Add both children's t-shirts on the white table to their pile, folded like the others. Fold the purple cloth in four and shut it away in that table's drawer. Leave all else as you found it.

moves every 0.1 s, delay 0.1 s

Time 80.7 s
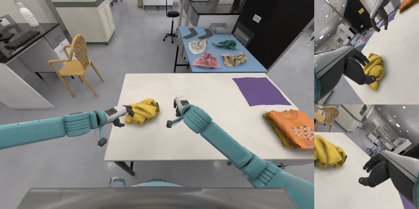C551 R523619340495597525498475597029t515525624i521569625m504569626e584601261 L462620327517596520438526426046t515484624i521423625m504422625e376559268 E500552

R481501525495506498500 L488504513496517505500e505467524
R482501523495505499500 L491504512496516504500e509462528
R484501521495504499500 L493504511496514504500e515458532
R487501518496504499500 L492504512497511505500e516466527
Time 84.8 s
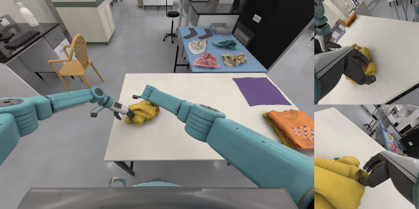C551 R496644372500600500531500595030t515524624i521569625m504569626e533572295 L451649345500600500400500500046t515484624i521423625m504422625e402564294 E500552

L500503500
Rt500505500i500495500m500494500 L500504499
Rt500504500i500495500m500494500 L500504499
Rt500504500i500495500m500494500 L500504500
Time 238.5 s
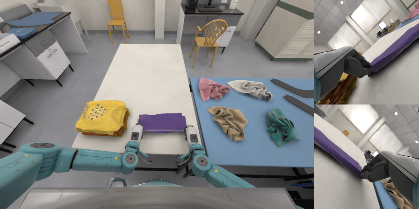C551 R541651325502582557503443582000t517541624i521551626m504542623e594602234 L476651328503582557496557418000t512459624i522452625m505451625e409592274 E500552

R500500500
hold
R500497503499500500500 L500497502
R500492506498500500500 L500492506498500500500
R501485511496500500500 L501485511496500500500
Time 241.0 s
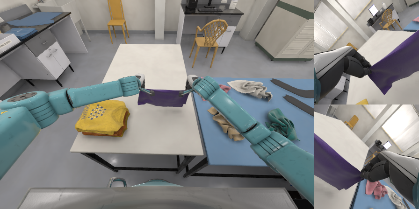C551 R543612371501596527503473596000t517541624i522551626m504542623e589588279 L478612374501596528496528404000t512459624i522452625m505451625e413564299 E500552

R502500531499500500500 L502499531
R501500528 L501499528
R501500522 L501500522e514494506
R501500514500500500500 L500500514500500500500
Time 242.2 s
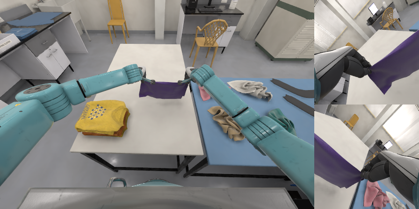C551 R543612386501597526503474597000t517541624i522551626m504542623e582582289 L479612388501596526496526404000t512459624i522452625m505451625e423560304 E500552

hold
hold
hold
hold
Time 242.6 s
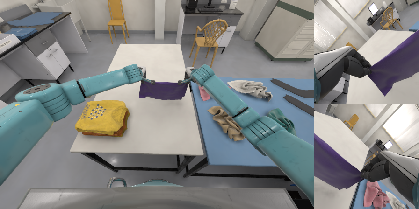C551 R543612386501597526503474597000t517541624i522551626m504542623e582582289 L479612388501596526496526404000t512459624i522452625m505451625e423560304 E500552

hold
hold
hold
hold
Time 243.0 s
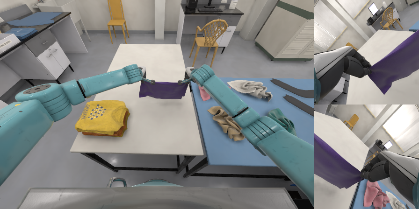C551 R543612386501597526503474597000t517541624i522551626m504542623e582582289 L479612388501596526496526404000t512459624i522452625m505451625e423560304 E500552

hold
hold
hold
hold
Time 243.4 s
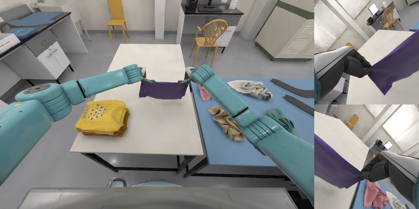C551 R543612386501597526503474597000t517541624i522551626m504542623e582582289 L479612388501596526496526404000t512459624i522452625m505451625e423560304 E500552

hold
hold
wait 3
R500506500 L500506501
R500513499 L500513500
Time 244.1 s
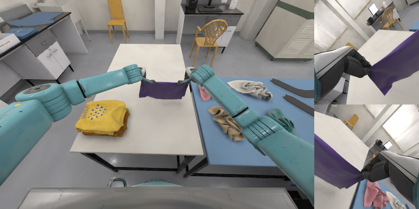C551 R543612386501597526503474597000t517541624i522551626m504542623e582582289 L479612388501596526496526404000t512459624i522452625m505451625e423560304 E500552

R500519494501500501500 L500520496500500499500
R500521488502500501500 L499522490501500499500
R499519480503500500500 L498520481503499500500
R499515475504501500500 L499515475504499500500
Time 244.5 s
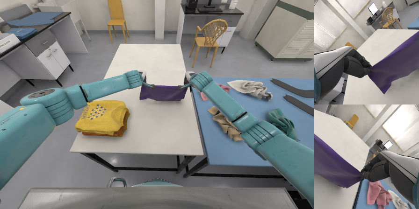C551 R543619384501596527504473596000t517541624i522551626m504542623e582585286 L479619386501596527496527404000t512459624i522452625m505451625e423565302 E500552

R499512472504500500500 L499512471504500500500e483512489
R499511471504500500500 L499511471504500500500e483510489
R498510470504500500500e512511476 L499510470504500500500
R499508471504500499500 L499508471504500499500
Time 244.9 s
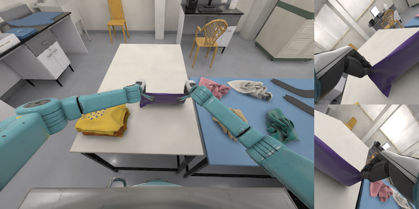C551 R543624373501594533504467594000t517541624i522551626m504542623e586592276 L478624375501595533497533406000t512459624i522452625m505451625e417570298 E500552

R499505476503500499500 L499505476503500499500
R499504482502500500500 L499503483502500500500
R500502491 L500501491
hold
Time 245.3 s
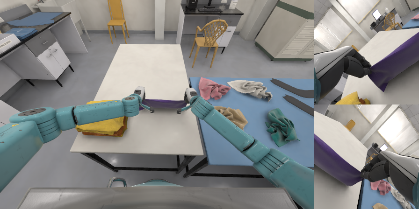C551 R542627363501593537504463593000t517541624i522551626m504542623e590596267 L478627366502593537497537407000t512459624i522452625m505451625e412574293 E500552

hold
hold
hold
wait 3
R499493494498500500500 L500493495498500500500
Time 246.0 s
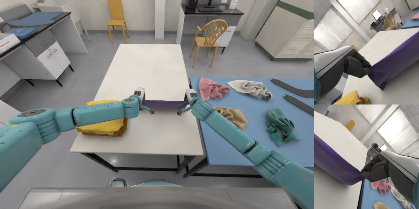C551 R542627362501593537504463593000t517541624i522551626m504542623e590596267 L478627365502593537497537407000t512459624i522452625m505451625e412574293 E500552

R499485487495500500500 L499485488495500500500
R499478479491500500500 L499477478491500501500
R499475472488500500500 L498475471488500501500e488484504
R499477465487500500500 L498478465487500501500e488485503
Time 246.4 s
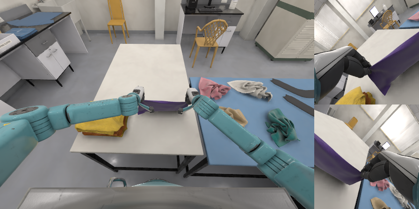C551 R542620355501596529504471596000t517541624i522551626m504542623e592594267 L478620358501596529497529404000t512459624i522452625m505451625e409572293 E500552

R498483461487500500500 L498484461487500501500e490490500
R498490458489500501500 L499490458489500501500e492495498
R498494458490500500500 L498494457490500501500e492498497
R499496457490500500500 L498496457490500501500e494500496
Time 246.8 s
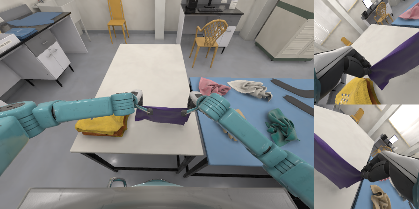C551 R541614338500599513504487599000t517542624i522552626m504542623e595593266 L477614341500599513496513401000t512459624i522452625m505451625e404567293 E500552

R498497458491500500500 L498497459491500500500e494502495
R499498465493501500500 L499499465493500500500e497502497
R499500475495501500500 L499500474495500501500
R499500487497500500500 L500500487
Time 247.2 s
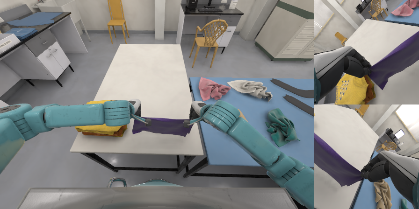C551 R541613322500600502504498600000t517542624i522552626m504542623e597594262 L476613325500600502496502400000t512459624i522452625m505450625e402568292 E500552

L500501496498500500500
R500500500499500500500
hold
hold
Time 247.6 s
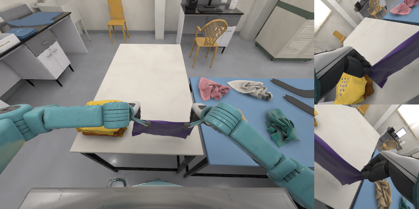C551 R540613320500600500504500600000t517542624i522552626m504542623e597594261 L476613322500600500496500400000t512459624i522452625m505450625e402568291 E500552

hold
hold
hold
hold
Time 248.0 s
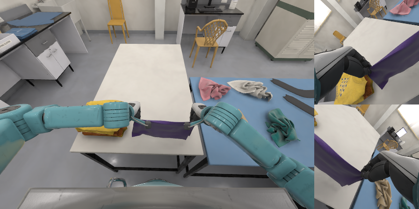C551 R540613320500600500504500600000t517542624i522552626m504542623e597594261 L476613322500600500496500400000t512459624i522452625m505450625e402568291 E500552

hold
hold
hold
hold
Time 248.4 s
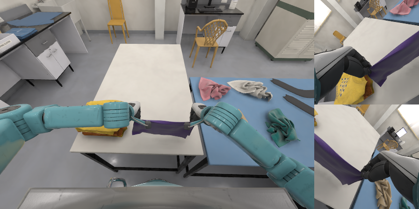C551 R540613320500600500504500600000t517542624i522552626m504542623e597594261 L476613322500600500496500400000t512459624i522452625m505450625e402568291 E500552

hold
hold
hold
hold
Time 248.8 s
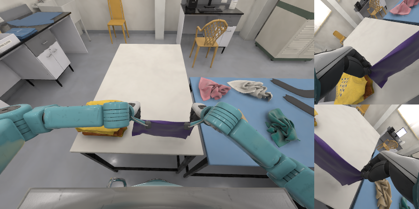C551 R540613320500600500504500600000t517542624i522552626m504542623e597594261 L476613322500600500496500400000t512459624i522452625m505450625e402568291 E500552

hold
hold
hold
hold
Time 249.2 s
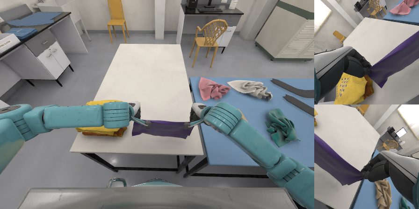C551 R540613320500600500504500600000t517542624i522552626m504542623e597594261 L476613322500600500496500400000t512459624i522452625m505450625e402568291 E500552

hold
hold
hold
hold
R501506507498500500500 L500505507499500500500
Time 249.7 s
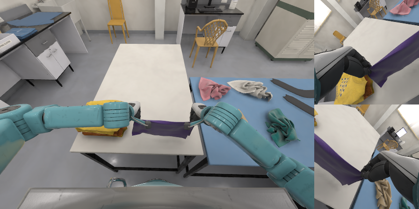C551 R540613320500600500504500600000t517542624i522552626m504542623e597594261 L476613322500600500496500400000t512459624i522452625m505450625e402568291 E500552

R501512515496500500500 L500511515497500500500
R502518524494500500500 L501517524494500500500
R502521531493500501500 L501521531492500500500
R502522535492500501500e490495519 L501522535492500500500
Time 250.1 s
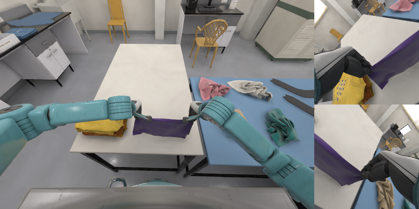C551 R541618327500600493504507600000t517542624i522552626m504542623e596594264 L477618330500600494496494400000t512458624i522452625m505450626e403568292 E500552

R502522536493500500500e488494522 L501522537493500500500m500513493
R501523536493500500500 L501522536493500500500
R501525535493500501500 L501524535493500500500
R501526533494500501500 L501526533494500500500
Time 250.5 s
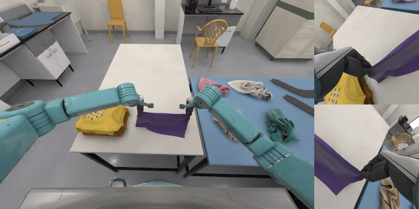C551 R542629343499598480504520598000t517543623i522552626m504542623e588592274 L477629346499598481496481402000t511458624i522452625m503450626e412569296 E500552

R502528531494500500500 L501527532494500501500
R501529531494499500500 L502529531494500501500
R501529531494499500500 L502529531494500500500
R501528529495500500500 L501529528495500500500
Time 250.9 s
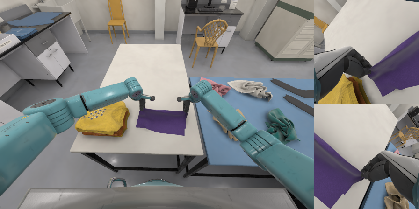C551 R542640354499596472503528596000t517543623i522552626m504542623e582590281 L478639357498596472496472404000t511458624i522452625m503450626e421570299 E500552

R501527526496500500500 L501527526496500500500
R501523521498500500500 L501523522497500500500
R501517516499500500500 L501517517
R501512510499500500500 L500512510500500501500
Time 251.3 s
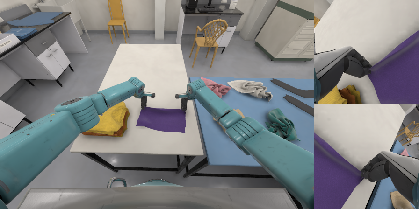C551 R542650364498594466504534594000t517543623i522552626m504542623e571585290 L478649367499594466496466406000t511458624i522452625m503450626e441571301 E500552

R500506505
hold
L499500501
R500500500
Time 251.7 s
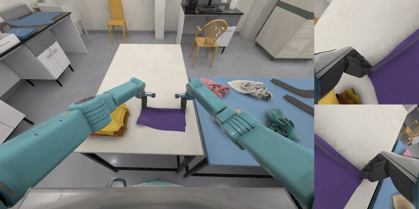C551 R542652366498594466503534594000t517543623i522552626m504542623e566582293 L478652369498594466496466406000t511458624i522452625m503450626e451569301 E500552

hold
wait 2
Rt502530484
Rt501522489i497482491m500499498 Lt507475488i497516492m502508495
Rt499500498i499500497m500510501 Lt505496497i499497499m501493499
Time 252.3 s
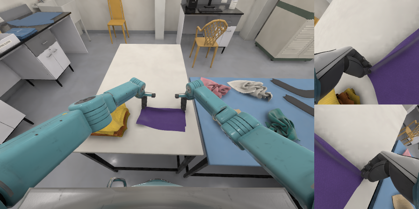C551 R542652366498594466503534594000t517543623i522553626m504542623e566582293 L478652369498594466496466406000t511458624i522452625m503450626e451569301 E500552

Rt498482501i499515499m499529504 Lt504516501i500482501m501483500
Rt497477502i498518500m500525503 Lt504521501i500479501m500484500
Rt497477502i498517500m501519501 Lt504524501i499478499m500483499
Rt499490501i499508500m501508500 Lt501511500i499490499m500491499
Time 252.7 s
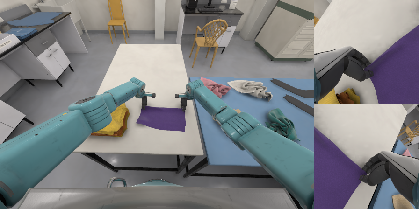C551 R543652366499594466503534594025t516527624i522568626m504567626e566582293 L478652369498594466496466406023t515472624i522434626m504434626e451569301 E500552

Ri500501499m500504500 Lt500503501i499497500m500496500
Rt500501500 Lt499498501
Ri500499500
hold
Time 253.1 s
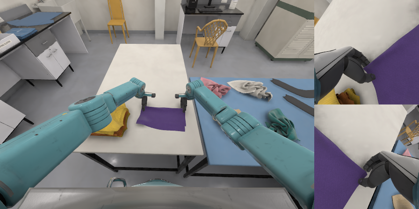C551 R543652366499594466503534594034t515522624i521571625m504572625e566582293 L478652369498594466496466406035t515478625i521428626m504428625e451569301 E500552

hold
R500492501501500500500 L501493502
R500484502503500500500 L501486502502500499500
R500478499505500499500 L500479500505499499500
R500476495506501499500 L499477494506499499500e453498502
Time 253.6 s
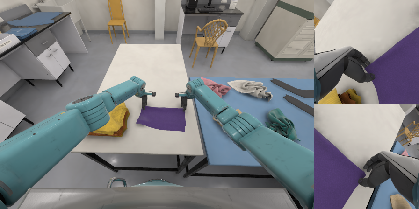C551 R542649367498595468503532595034t515522624i521571625m504572625e568582292 L478649370498595468496468406034t515478625i521428626m504428625e447569301 E500552

R500476491507500500500 L499476491507500499500
R500480488507500500500 L500480488506500500500
R500487489505500500500 L501486488505500500500
R499494494 L501493493
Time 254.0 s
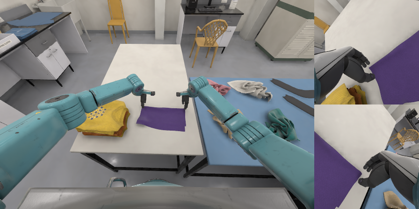C551 R542640364499597477504523597034t515522624i521571625m504572625e577587287 L478640367499597477497477403034t515478625i521428626m504428625e429568302 E500552

R500498498
R500500500
hold
Rt500502500i500498500m500498500 Lt500501500
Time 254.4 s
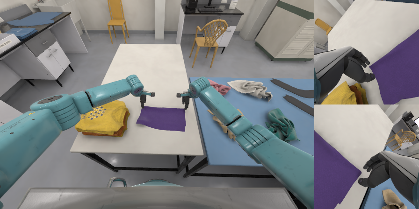C551 R542638362499598479504521598034t515522624i521571625m504572625e578588285 L478638365499598479497479402034t515478625i521428626m504428625e426568301 E500552

R499500496501500500500i500499500m500499500 L498500495503500500500t500503500i500497500m500497500
R498500491502500500500t501512498i500492499m500496499 L496500489506500500500
R497501483503500499500t500503500i500497500m500497500 L493500481510500500500
R497501478504500499500t501509498i500494499m500496499e514509483 L492500474513501499500
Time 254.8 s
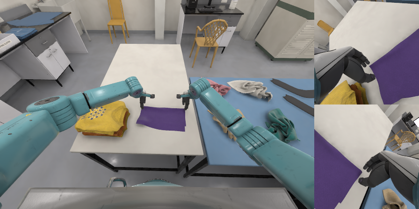C551 R542638361499598481504520598029t515526624i521569625m504570625e579589283 L477638363499599483497483401038t515480625i521426626m504426625e423569300 E500552

R497502476504500500500t500497501i500502501m500500501 L492501472515501499500
R496502477504500500500m500500501 L492501473516500499500
R496504478505500500500 L493502475516500499500
R497504479505500500500i500501500m500499500 L494502477516500499500e482511481
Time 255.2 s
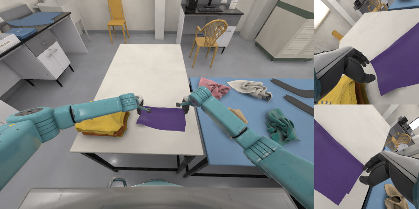C551 R541639352500599486504514599024t515529624i521567626m504568625e584593276 L474638353500600504496504400040t515480625i521425626m504425625e410574292 E500552

R497505480504500500500 L495502479516500500500
R497505481504500500500 L495502481516500500500
R496507482504500500500 L496504483516500500500
R496508482504499500500 L497505485516500499500
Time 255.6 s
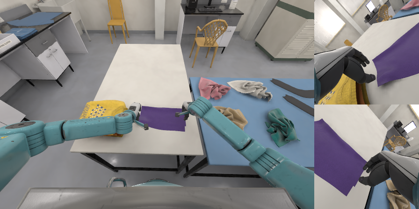C551 R539641343500600493504507600026t515527624i521567626m504567626e588596268 L472639345501596527496527404040t515480625i521425626m504425625e403579284 E500552

R497513484504500500500 L498511487516500499500
R497518485504500500500 L498517488516500500500
R497519488503500499500 L499518491514500500500
R498515491502500499500 L500515494511500500500
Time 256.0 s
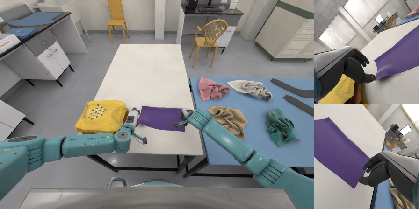C551 R538646337500600500504500600026t515527624i521568626m504567626e589599260 L470643340502587549497549413040t515480625i521425626m504425625e403586276 E500552

R499509495501500500500 L500509497506500500500
R500504498
hold
hold
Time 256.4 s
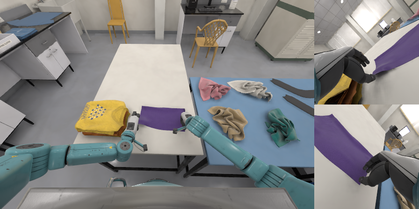C551 R537650334500600502504498600026t515527624i521568626m504567626e589600257 L470647339502582557497557418040t515480625i521425626m504425625e405590273 E500552

R500501500 L500502500
R500502501 L500505501e501499503
R500504501 L500508502
R500506500 L499509504
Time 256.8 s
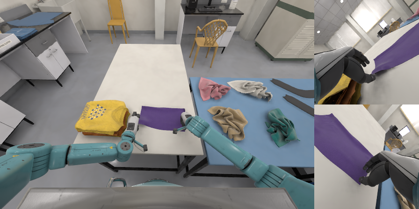C551 R537651334500600501504499600026t515527624i521568626m504567626e589600257 L470648339502582557497557418040t515480625i521425626m504425625e405590273 E500552

R500507499 L499507506
R500507500501500500500 L500505509
R500505500 L500502509
R500503500 L500501507
